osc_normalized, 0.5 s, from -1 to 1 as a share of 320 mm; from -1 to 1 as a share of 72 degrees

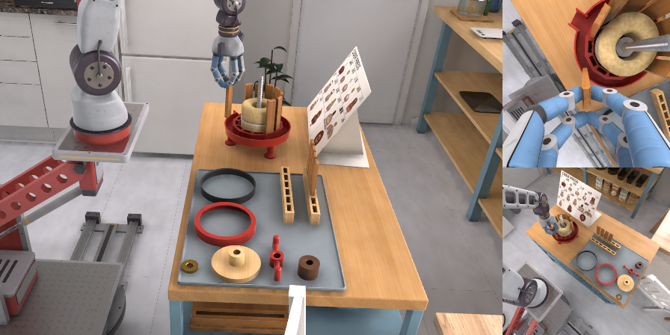R 589 159 237, 0 0 -100, 90 -43 0, 3, tips 18 -9 146, 18 10 147, -18 5 145, -18 -4 145. Base. Camera 645 -1350 859, 2 85 -53, 100 1 5

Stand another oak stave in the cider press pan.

[0.088, 0.130, -0.039, 0.000, -0.002, -0.045, 1.00, 0.000, 0.000, 0.000, 0.000, 0.000, 0.000, 0.000, 0.000, 0.000, 0.000, 0.000, 0.000, 0.000, 0.000, 0.000]
